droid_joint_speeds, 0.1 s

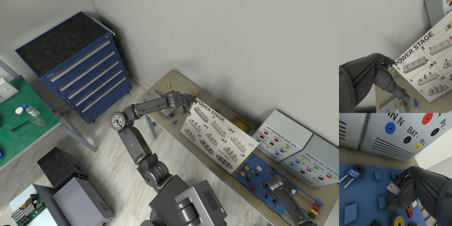R joints 94 52 -119 106 47 -75 113, 535 -300 11, 0 0 -100, 71 -71 0, 19, tips 14 17 90, 14 61 92, 6 37 62, -8 34 55, -18 33 50. L joints 145 78 -115 119 89 -81 40, 448 331 312, 0 0 -100, -100 0 0, 81, tips 13 10 103, 18 -89 104, 3 -90 105, -11 -90 102, -24 -88 86. Torso joints 678. Base. Camera 43 14 1211, 30 37 -88, 69 -72 -7

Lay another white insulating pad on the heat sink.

[0.01, 0.00, -0.01, 0.00, 0.00, 0.01, 0.01, 0.85, 0.005, 0.015, -0.005, 0.005, -0.013, 0.000, 0.000, 0.000, 0.000, 0.000, 0.000, 0.000, 0.000, 0.000, 0.000, 0.00, 0.00, 0.00, 0.00, 0.00, 0.00, 0.00, 0.00, 0.000, 0.000, 0.000, 0.000, 0.000, 0.000, 0.000, 0.000, 0.000, 0.000, 0.000, 0.000, 0.000, 0.000, 0.000, 0.000, 0.000, 0.000, 0.00]
